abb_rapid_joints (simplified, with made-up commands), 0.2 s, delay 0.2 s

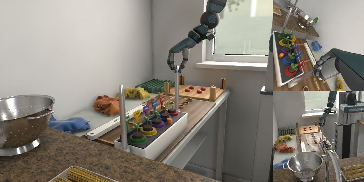R joints 61 31 129 -21 -2, 312 -422 262, 2 -8 -100, 51 -86 8, 3, tips 16 38 124, 21 56 125, 4 56 124. Torso joints 824. Base. Camera 1188 -27 427, -79 -56 -26, -57 82 -4
MoveAbsJ [60.8,30.5,129.0,-20.9,-2.0], v10, fine, tool0;
g_MoveTo 2.8;
Set_thumb [15.6,38.4,124.4];
Set_index [21.5,56.5,125.2];
Set_middle [4.2,56.0,124.2];
Set_torso [823.6];
Set_base [0.0,0.0,0.0];

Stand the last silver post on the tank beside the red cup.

MoveAbsJ [60.9,30.0,128.8,-19.7,-2.0], v30, fine, tool0;
g_MoveTo 0.0;
Set_thumb [15.7,39.8,123.9];
Set_index [21.5,56.0,124.7];
Set_middle [4.1,56.7,125.4];
